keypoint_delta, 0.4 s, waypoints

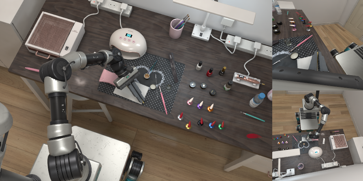R 49 1517 544, 52 63 -57, -74 0 -68, 6. Camera 1537, 1 93 36, 100 -2 0

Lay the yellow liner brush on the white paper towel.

R500500500524500522476500478
